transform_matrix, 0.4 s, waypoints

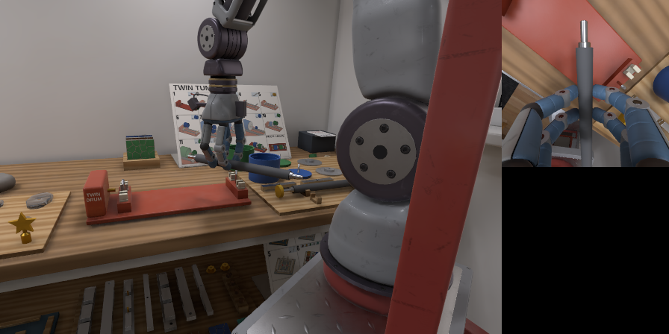R 655 -47 110, -1 -1 -100, 21 -98 1, 14, tips 18 -15 146, 18 15 145, -18 15 146, -18 -15 145. Base. Camera 205 420 290, 60 -75 -28, -78 -63 3
matrix: 0.978 0.208 -0.008 0.655 0.208 -0.978 -0.009 -0.047 -0.009 0.007 -1.000 0.110; gripper: 0.014; thumb: 0.018 -0.015 0.146; index: 0.018 0.015 0.145; middle: -0.018 0.015 0.146; ring: -0.018 -0.015 0.145
base: 0.000 0.000 0.000

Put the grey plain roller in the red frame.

matrix: 0.597 0.802 -0.004 0.723 0.802 -0.597 0.004 0.036 0.000 -0.006 -1.000 0.091; gripper: 0.000; thumb: 0.018 0.001 0.139; index: 0.018 -0.007 0.135; middle: -0.018 -0.007 0.135; ring: -0.018 0.007 0.135
